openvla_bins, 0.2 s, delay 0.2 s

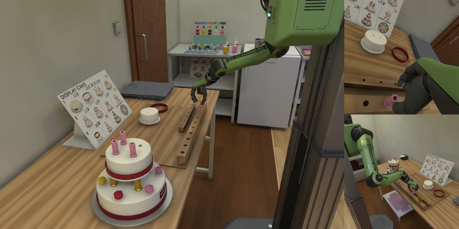R 144 -73 1377, 3 90 44, -73 -28 62, 34, tips 14 22 124, 23 71 126, 6 71 125, -10 40 66. Base. Camera 676, -3 -90 -44

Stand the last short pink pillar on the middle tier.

129 137 134 127 122 125 66 129 133 128 128 123 128 129 124 128 128 128 128 128 128 128
